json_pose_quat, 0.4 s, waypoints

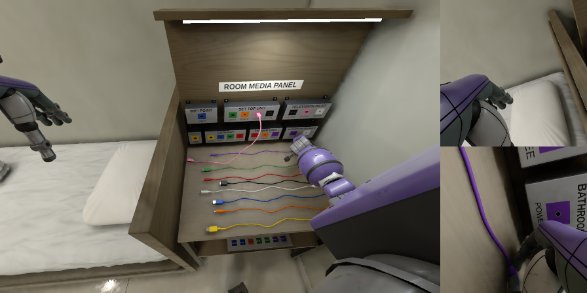R 404 -677 802, -23 -65 -73, 92 -40 6, 1, tips 17 34 106, 19 57 108, 7 44 68, -10 40 60. L 468 153 1187, 0 0 -100, -100 0 0, 96, tips 15 12 123, 21 -106 124, 4 -106 125, -13 -107 122. Base. Head -27 46. Camera 130 -36 1376, 62 -31 -72, -45 -89 0
{"right": {"position": [0.404, -0.677, 0.802], "rotation": [0.225, 0.782, 0.502, -0.294], "gripper": 0.001, "thumb": [0.017, 0.034, 0.106], "index": [0.019, 0.057, 0.108], "middle": [0.007, 0.044, 0.068], "ring": [-0.010, 0.040, 0.060]}, "left": {"position": [0.468, 0.153, 1.187], "rotation": [0.000, 0.707, -0.707, 0.001], "gripper": 0.096, "thumb": [0.015, 0.012, 0.123], "index": [0.021, -0.106, 0.124], "middle": [0.004, -0.106, 0.125], "ring": [-0.013, -0.107, 0.122]}, "base": [0.000, 0.000, 0.000], "head": [-0.467, 0.799]}

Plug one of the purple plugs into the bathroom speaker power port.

{"right": {"position": [0.401, -0.674, 0.813], "rotation": [0.224, 0.782, 0.502, -0.294], "gripper": 0.000, "thumb": [0.020, 0.056, 0.092], "index": [0.023, 0.036, 0.092], "middle": [0.007, 0.044, 0.064], "ring": [-0.010, 0.041, 0.057]}}
